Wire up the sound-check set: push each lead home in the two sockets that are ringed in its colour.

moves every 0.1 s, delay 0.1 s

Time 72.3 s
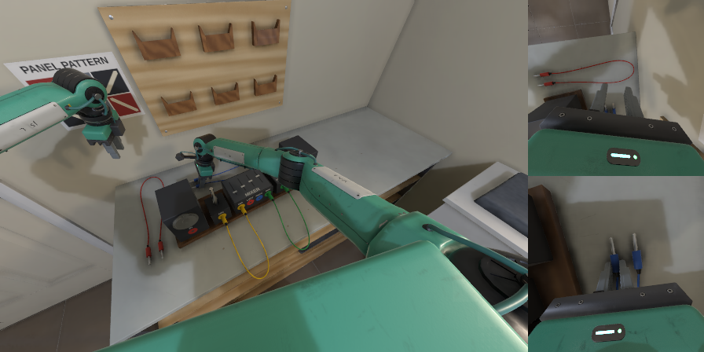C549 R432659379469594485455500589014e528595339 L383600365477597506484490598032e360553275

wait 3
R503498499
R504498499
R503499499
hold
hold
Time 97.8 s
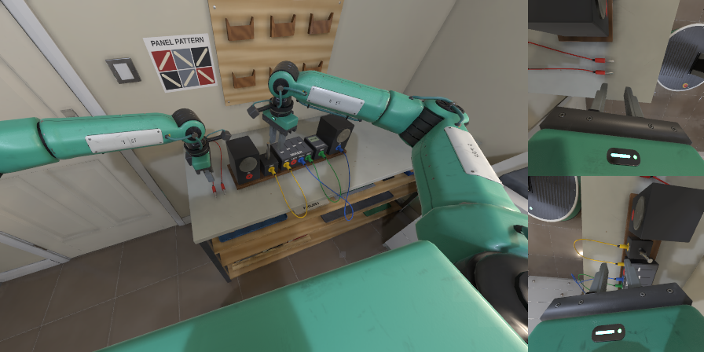C549 R515600376496600505435494576031e604561343 L456623358504600507521506402032e382546297

R491496504496483498500 L495508508496519499500e507507506
R491496504495484498500e483495507 L495508508496519499500e507509506
R492496504495484498500 L494508508496519499500
R492497504495483498500 L494508508496519498500
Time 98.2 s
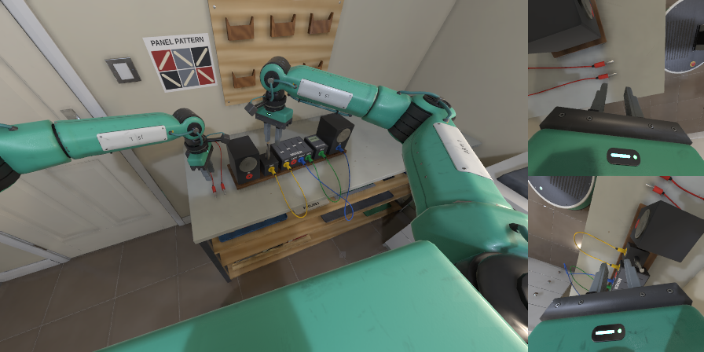C549 R511598378500600496417502555031e595558346 L453627362506600498489498401032e385551300

R492498504495483499500 L495508508497519498500
R492498503495484499500 L495509507497519498500
R492497503495484499500e483493505 L495509507497519497500e507509504
R493498504495484500500e483488504 L494510507496519497500e509513507
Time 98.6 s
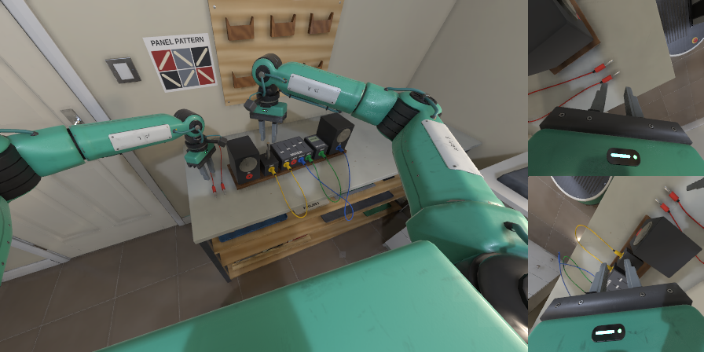C549 R508598380503599490407506536031e591558348 L452630366508599491465494406032e387555301

R493498504495484500500e483491504 L495510508497519497500
R493499503494484500500e481491504 L495511507497519496500
R493499503494483501500e483491503 L495511507497519496500
R493500503494483501500e482495503 L496512506497519496500
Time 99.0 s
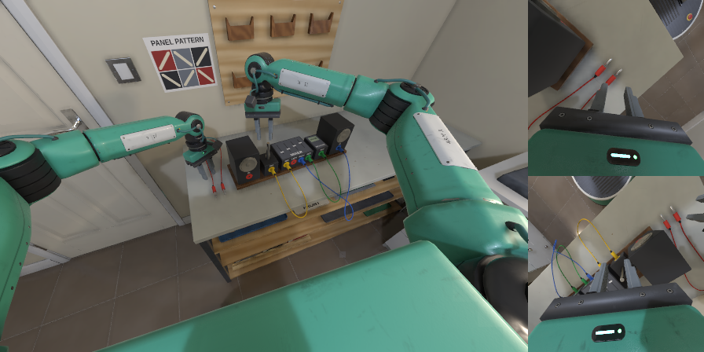C549 R505597382506598482401508512031e584554349 L449635369509598483440492420032e390560304

R493502502494484501500e482500503 L496513506497519495500
R494503502494484501500e481498503 L496514505497518495500
R495504502494484502500e483494502 L496516505497518494500
R496506502494485502500e484500502 L497518504497518494500
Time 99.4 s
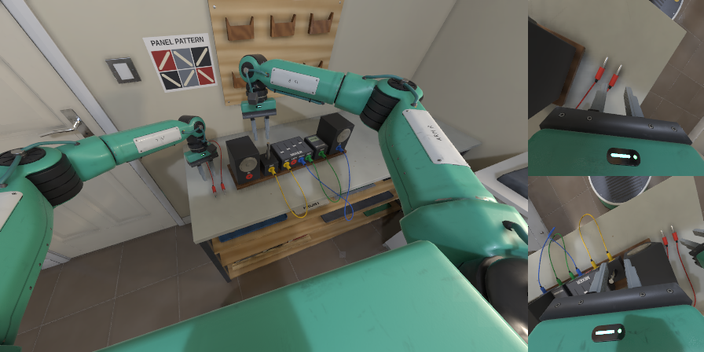C549 R502599384509596475401506487031e578552350 L448641372511596476420494440032e395566306

R497509500494486502500e484507503 L498520502498517494500
R498511499494487502500e487509502 L499520500498515495500
R499509499496490502500 L499517499499511496500
R500506499498494501500 L500511499500507498500
